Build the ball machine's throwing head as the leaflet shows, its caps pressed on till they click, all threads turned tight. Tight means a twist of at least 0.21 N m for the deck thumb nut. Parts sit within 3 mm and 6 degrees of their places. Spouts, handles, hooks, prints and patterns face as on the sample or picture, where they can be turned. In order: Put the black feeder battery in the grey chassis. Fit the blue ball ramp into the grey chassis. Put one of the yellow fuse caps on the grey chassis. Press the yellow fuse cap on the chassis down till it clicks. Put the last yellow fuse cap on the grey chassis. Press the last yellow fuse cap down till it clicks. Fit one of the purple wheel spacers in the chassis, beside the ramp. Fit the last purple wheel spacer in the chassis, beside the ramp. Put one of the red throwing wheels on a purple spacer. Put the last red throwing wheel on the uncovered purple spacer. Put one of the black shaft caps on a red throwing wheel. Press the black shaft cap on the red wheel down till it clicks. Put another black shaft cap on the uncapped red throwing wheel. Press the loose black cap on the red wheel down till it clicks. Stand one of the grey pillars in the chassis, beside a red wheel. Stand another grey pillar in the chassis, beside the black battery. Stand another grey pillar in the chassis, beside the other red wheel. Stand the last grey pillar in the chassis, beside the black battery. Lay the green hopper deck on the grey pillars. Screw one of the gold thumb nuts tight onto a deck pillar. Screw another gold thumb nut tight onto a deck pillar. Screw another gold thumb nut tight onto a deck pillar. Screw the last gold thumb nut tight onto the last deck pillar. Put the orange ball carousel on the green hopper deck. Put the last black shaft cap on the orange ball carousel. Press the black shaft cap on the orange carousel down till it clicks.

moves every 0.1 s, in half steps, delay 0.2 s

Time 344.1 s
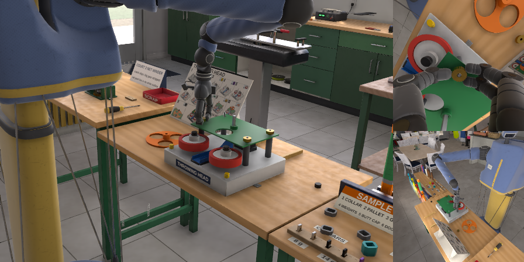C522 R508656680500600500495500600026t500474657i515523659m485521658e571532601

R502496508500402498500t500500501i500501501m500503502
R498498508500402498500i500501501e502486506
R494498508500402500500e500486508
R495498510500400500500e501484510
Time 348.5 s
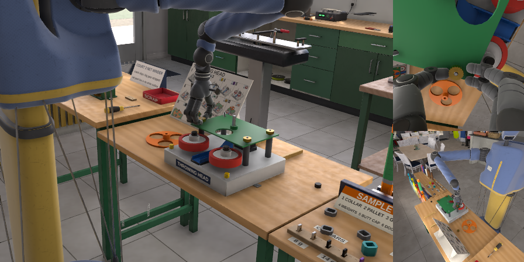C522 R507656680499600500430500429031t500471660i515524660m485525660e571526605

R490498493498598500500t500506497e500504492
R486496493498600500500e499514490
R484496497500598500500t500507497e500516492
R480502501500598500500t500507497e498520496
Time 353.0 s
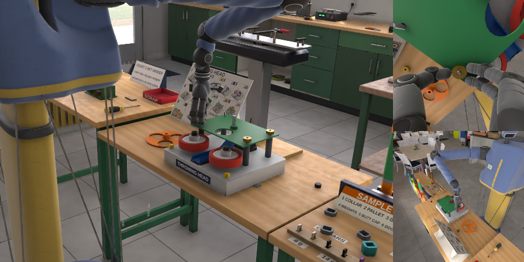C522 R506656681500600499506499400029t500474659i515524660m485525660e571520611

R497496482500400500500e501486488
R505498484500402500500e503488482
R509498483500406500500e503490476
R513498485500408500500e502488474
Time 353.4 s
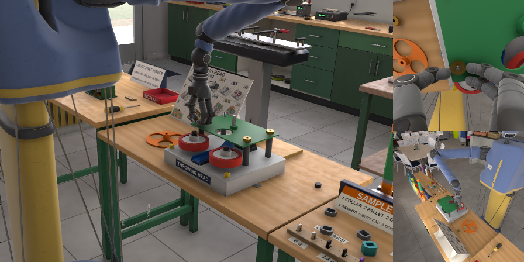C522 R506656677500600499571499429029t500474659i515524660m485525660e571517610

R517500489500408500500e501488478
R522494497500408500500e501482480
R522496507500408500500e499484490
R523496515500410500500e500482496
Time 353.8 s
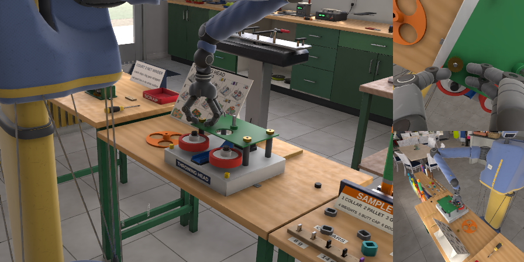C522 R509656675500600500598499480029t500474659i515524660m485525660e571514607

R513500511500460500500
R496496502500532500500
R482498495500580498500t500501499
R478498497500594498500e502518496
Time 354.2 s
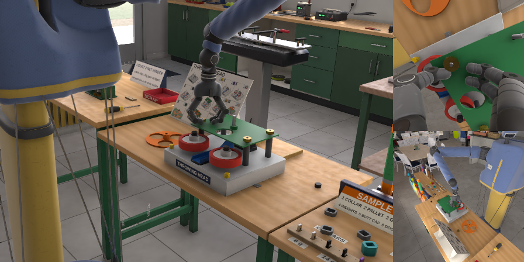C522 R513656676500600499598500521030t500473659i515524660m485525660e571512606

R478498501500596500500e500516500
R478498507500598500500
R481498511500598500500
R487494513500600500500e502514502
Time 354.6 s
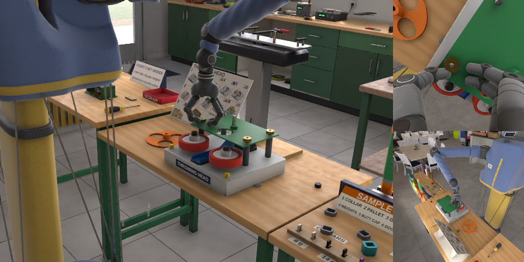C522 R509656675500600499591500458030t500473659i515524660m485525660e571516607

R491498511500602500500t500502499
R493498512500602500500
R497498510500602500500t500503498e500514494
R500498508500602500500t500504498
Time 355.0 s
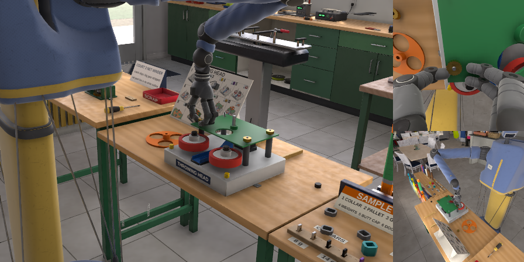C522 R506656678500600500534500406031t500472659i515524660m485525660e571520608

R502496506500604500500
R502496502500604500500
R500498498500604500500t500505498e503514480
R500498494500604500500
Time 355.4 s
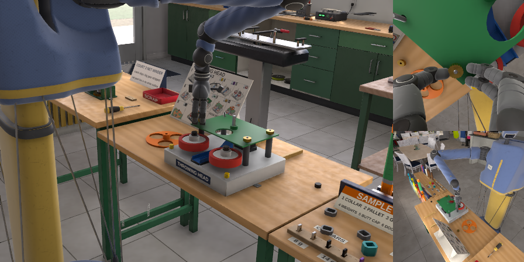C522 R506656680499600500463500407031t500472659i515524660m485525660e571522607

R498498492498606500500
R493498490500604500500t500506498e501514480
R488498493500602500500
R486498493500600500500
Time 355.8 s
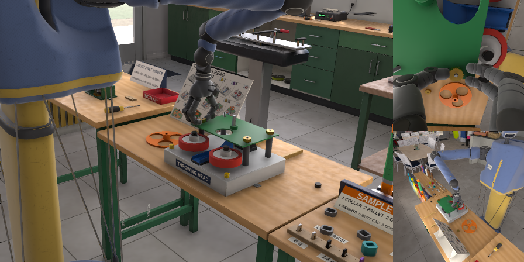C522 R507656679499600500410499456031t500472659i515524660m485525660e571525605

R482498497500598500500t500506498e500518492
R480498501500596500500e500516496
R478498505500596500500t500506497e498514504
R479498511500596500500t500507497
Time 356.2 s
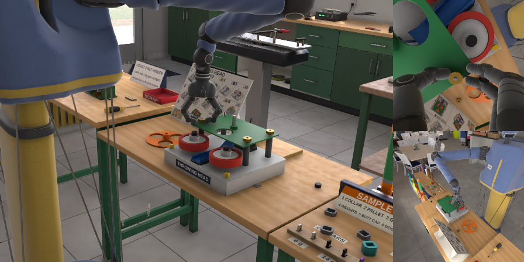C522 R506656678499600501401499516030t500472659i515524660m485525660e571528604

R481498515500594500500
R485496519500596500500
R489498525500598498500e499514516
R494498528500600498500e499508518
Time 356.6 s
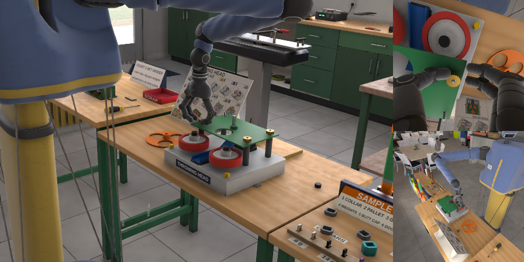C522 R503656680499600501440499580028t500474658i515524660m485525660e571531606

R502496530500600500500e499506510
R510496527500602500500e496512506
R515496525500604500500t500504498e498512500
R521496523500604500500e500508494
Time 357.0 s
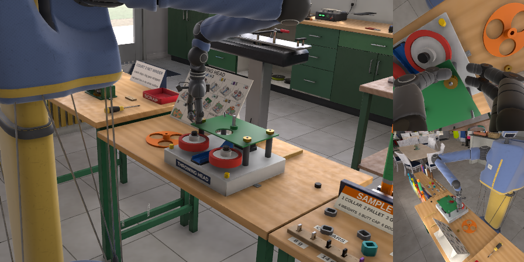C522 R502656685500600501499499600027t500475658i515524660m485525660e570533610

R511496513500568500500t500503499e500506494
R488496497500488500500t500502499e498502500
R471498482500422500500t500501500e498500500
R472498474500398500500t500498501e501492490
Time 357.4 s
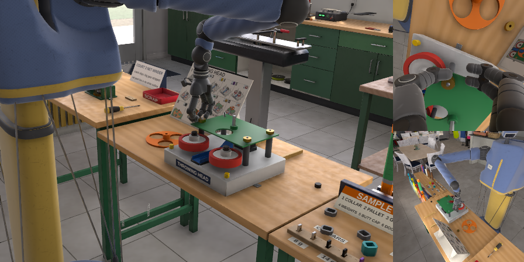C522 R505656688500600501551499586025t500477657i515524660m485525660e570534611

R482498469500398500500t500496501
R494496470500400500500t500496501
R502498472500404500500t500497501
R509498477500404500500e502488470
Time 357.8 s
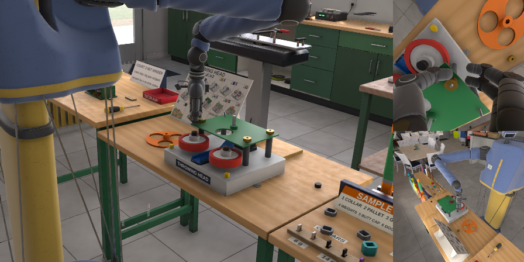C522 R501656683500600501483499599027t500476658i515524660m485525660e570533608

R513498481500404498500e504482472
R515496487500406498500e503482476
R516496491498406500500e503484478
R516498497498406500500e503486482
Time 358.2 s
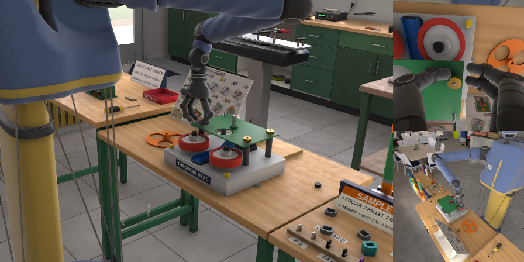C522 R504656678500600501419499558029t500474659i515524660m485525660e571530603

R514498503500406500500e503488484
R512498507500406500500e502490492
R509498510500404500500e500486502
R505496512500402500500e500482508
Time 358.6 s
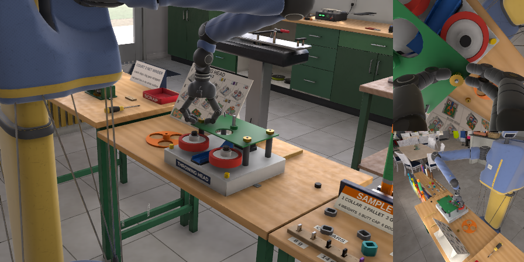C522 R507656678499600500400499503029t500474659i515524660m485525660e571527602

R501496512500402498500
R497496512500400498500
R493498510500404500500e499490514
R492498506500438500500
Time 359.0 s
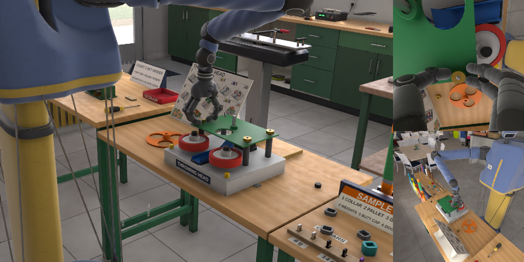C522 R509656680499600500422499437029t500474659i515524660m485525660e571524606

R496498502500476500500
hold
hold
R496500502502504498500t500505500i500496500m500496500
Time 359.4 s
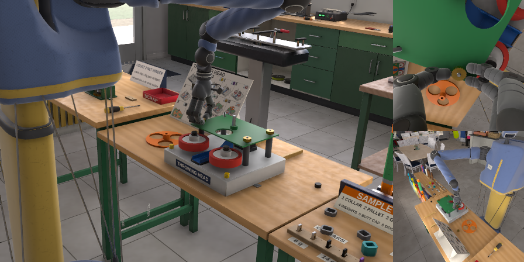C522 R508656681499600499451499413029t500474659i515524660m485525660e571522608

R494500502502508498500i500490500m500489500
R494500500502514498500t500505500i500495500m500490500
R494498500500526500500t500499500i500495500m500495500
R496498500500554500500t500502499i500497499m500499499
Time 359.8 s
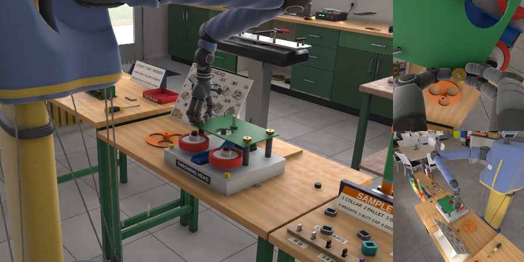C522 R508656681500600500447500415020t500477659i515520660m485519660e571523608

R496498500500584500500t500509495i500492496m500494496e501512488
R496498502500598500500t500517490i500487493m500489493
R498498502500602500500t500518489i500486492m500488493e498514492
R498498500500602500500t500519490i500484492m500487494
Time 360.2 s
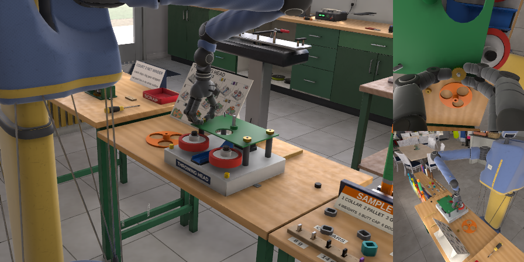C522 R508656681500600500416500446017t500477658i515518660m485516659e571525607

R496496500500602500500m500488495
R496496500500602500500t500517491e497516490
R496496500500602500500i500485493m500489495
R496496500500602498500t500516492i500486494m500490496e501510490
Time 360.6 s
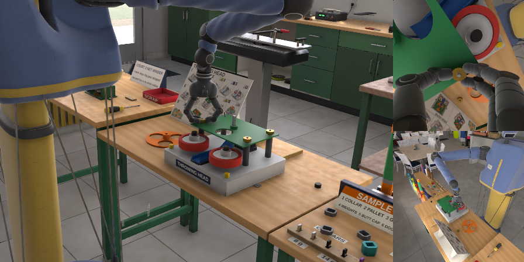C522 R508657681500600500401500517015t500478658i515517659m485514659e571529605

R496498500500602498500t500515492i500487494m500491496
R496498500500596500500
R496498502500562500500t500514492i500488494m500491495e501508488
Rt500514493i500489495
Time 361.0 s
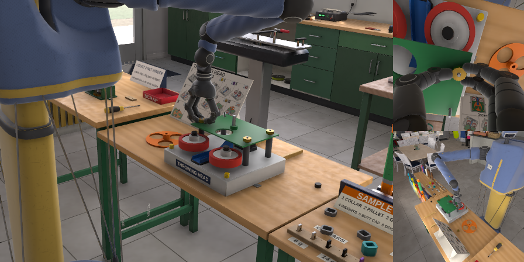C522 R508656681500600500444500583016t500478658i515517660m485515660e571531603

Ri500491495
Rt500513493m500490495
R498498502500504500500
R500498502500514500500
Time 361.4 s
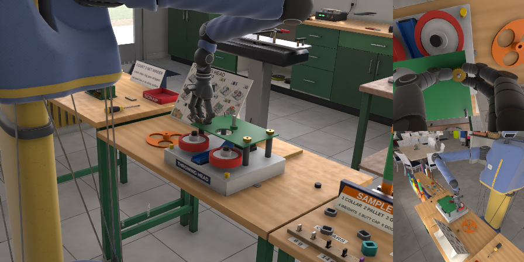C522 R508657681500600500452500588016t500478658i515515660m485516660e571531603

R500498502498528500500t500514493
R500498502498556500500
R500498502500582500500e499506490
R500496502500596500500
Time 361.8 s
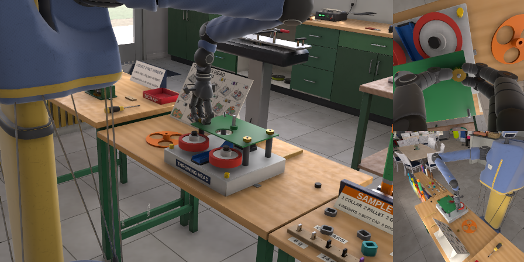C522 R508657681500600500465500594016t500478658i515515659m485517660e571532603

R498496502500598500500
R502496502500598500500t500514492m500487494
R504498500500592500500e499510484
R504498500500560500500t500513493i500495498
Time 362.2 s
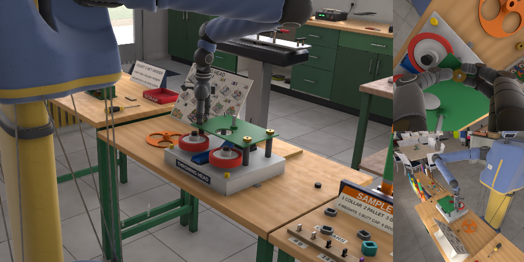C522 R507657681500600500539500592015t500478658i515513659m485519660e570535602

R506496498500526500500
Ri500496497
hold
Rt500509496i500497498m500489496
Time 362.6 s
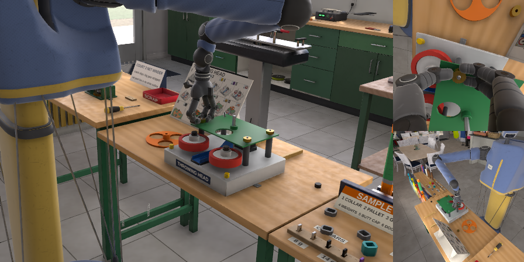C522 R507657681500600500561500579014t500479658i515510658m485520660e570536602

R502496500t500503499i500499500m500496499e502490494
R498496502t500499500i500501500m500501500e502478504
Rt500498500i500503500m500502500e502474504
R498494500t500497499i500504499m500503499e502478500
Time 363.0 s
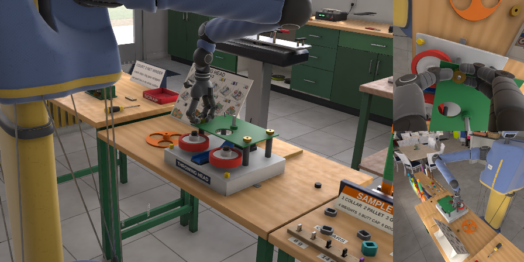C522 R507656681500600500561500579016t500477659i515510659m485521661e571533604

R498476500t500496500i500505500m500503500e502474496
R496458506500496500500t500489501i500517501m500510500e502470498
R494444528500480500500t500487502i500524502m500513501e501458518
R491446555500462500500t500491501i500518502m500510501
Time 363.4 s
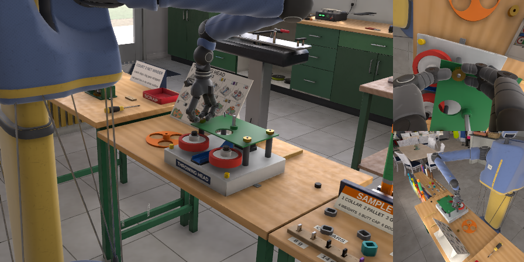C522 R507652682500600500561500579028t500472659i515518659m485526661e571528605

R491470579498448500500
R487494591498438500500i500502501
R487512593500436500500e487504585
R489520591502434500500
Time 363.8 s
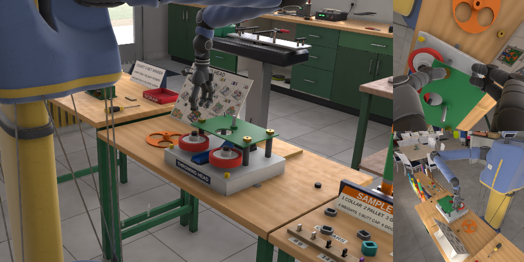C522 R506646696500600499530501595050t500463660i515536661m485535662e569522619

R489526591502434500500
R489528591500434500500e477508581
R487532591500436500500e473508584
R487538593502436500500e469516582
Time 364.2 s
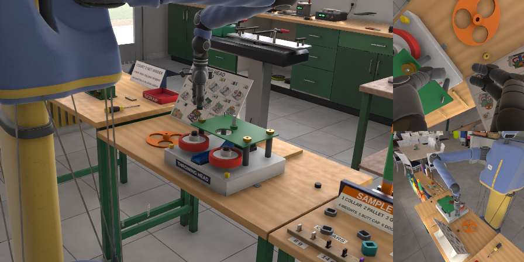C522 R504652715499600499483501598050t500463660i515536661m485535662e565524638

R489552589502436498500e468536574
R491564585502440498500e468550566
R492584569502450500500e467562558
R493590554502460500500
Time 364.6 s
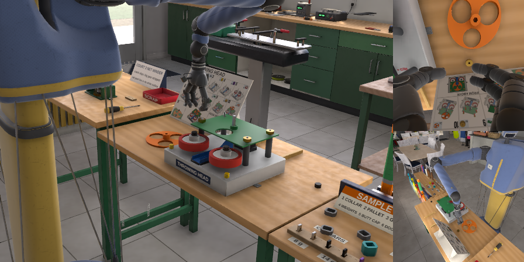C522 R502663734500600498441501581050t500463660i515536661m485535662e558530655

R494588534502474498500
R497578516504486498500
R498558504
R498538498
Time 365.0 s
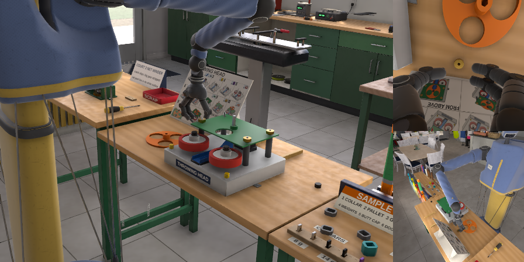C522 R501681743500600499425501567050t500463660i515536661m485535662e552541664

R498516500
R498504500
R498498500500500500500
Re498498504
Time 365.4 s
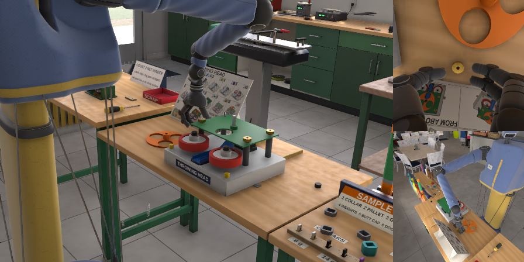C522 R501686743500600500425500566050t500463660i515536661m485535662e551545664

hold
hold
R500514498t500505499i500495499m500496499
R502528498t500513499i500488499m500488499e492518500
